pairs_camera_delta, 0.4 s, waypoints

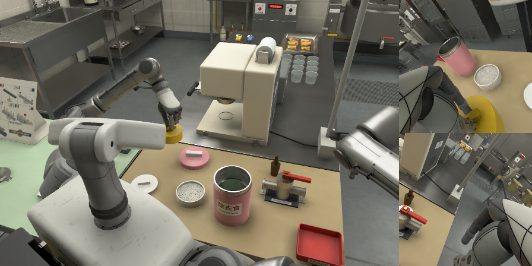R 406 95 783, 4 81 59, 44 -55 71, 11, tips 15 32 135, 16 70 136, 7 47 80, -11 44 71. L -117 -24 1169, 2 81 59, -66 -43 62, 1, tips 16 -37 134, 18 -60 136, 7 -48 68, -11 -47 60. Base. Camera 854, -4 -81 -59

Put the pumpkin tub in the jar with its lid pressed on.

R: position x=+0 y=+0 z=+0 rotation rx=+0.1 ry=+0.0 rz=+0.0 grip=+1 thumb thumb_x=+0 thumb_y=-1 thumb_z=+0 index index_x=+0 index_y=+1 index_z=-1 middle middle_x=+0 middle_y=+0 middle_z=+0 ring ring_x=+0 ring_y=+0 ring_z=+0 | L: position x=+91 y=+42 z=-110 rotation rx=-0.6 ry=+7.8 rz=+5.4 grip=-1 thumb thumb_x=+5 thumb_y=-36 thumb_z=-17 index index_x=+7 index_y=+35 index_z=-20 middle middle_x=+0 middle_y=+1 middle_z=+0 ring ring_x=+0 ring_y=+1 ring_z=+0 | base forward=+0 left=+0 turn_left=+0.0
